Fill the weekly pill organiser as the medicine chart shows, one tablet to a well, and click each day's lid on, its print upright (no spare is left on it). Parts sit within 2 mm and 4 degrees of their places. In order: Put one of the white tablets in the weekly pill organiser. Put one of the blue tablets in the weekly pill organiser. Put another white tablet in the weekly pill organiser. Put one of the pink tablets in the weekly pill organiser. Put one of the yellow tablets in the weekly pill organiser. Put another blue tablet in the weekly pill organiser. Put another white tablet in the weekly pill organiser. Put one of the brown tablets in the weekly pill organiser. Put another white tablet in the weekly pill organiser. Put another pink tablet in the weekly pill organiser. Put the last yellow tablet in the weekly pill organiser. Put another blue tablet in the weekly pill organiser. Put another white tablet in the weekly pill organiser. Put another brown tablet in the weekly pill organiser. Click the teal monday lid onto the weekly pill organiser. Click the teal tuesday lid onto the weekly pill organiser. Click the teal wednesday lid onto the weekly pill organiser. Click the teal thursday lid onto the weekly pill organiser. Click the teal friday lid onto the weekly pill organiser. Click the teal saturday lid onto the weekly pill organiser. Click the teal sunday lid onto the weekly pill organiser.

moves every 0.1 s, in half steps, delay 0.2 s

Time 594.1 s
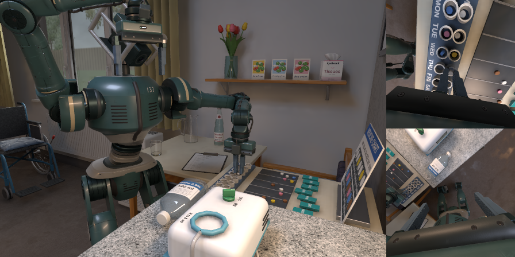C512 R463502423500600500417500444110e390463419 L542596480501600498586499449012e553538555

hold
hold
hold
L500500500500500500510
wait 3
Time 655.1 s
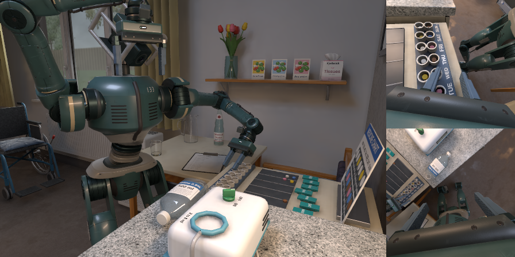C512 R463502423500600500417500444110e390463419 L535596496445570455440504580046e531538585

L502486504500498500500
L507492512500490500500e476512516
L515494524500480500500
L520496537498472501500
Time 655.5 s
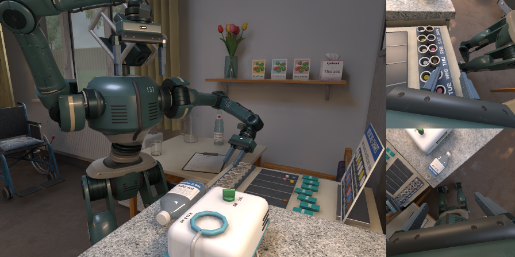C512 R463502423500600500417500444110e390463419 L535593497446571455439504579046e530538586

L526500546498466501500
L527504545500464500500
L525508544500468500500e440508527
L518508533500476500500e455512517
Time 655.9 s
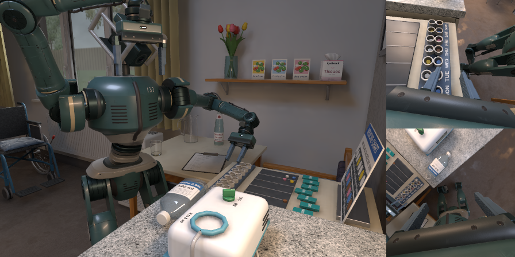C512 R463502423500600500417500443110e390463419 L540593505457570443423504564046e518540593

L513508521500484500500
L506506508500492500500
hold
L500500500
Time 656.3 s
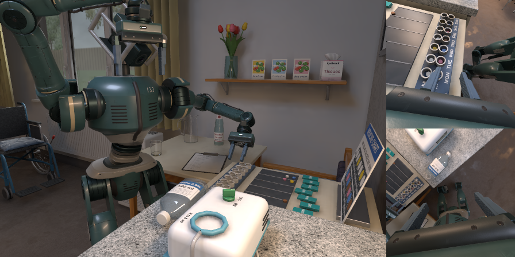C512 R463502423500600500418500443110e390463419 L544594511466569436414504551046e508542597

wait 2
L501510497
L500520496
L500518496
L501510497
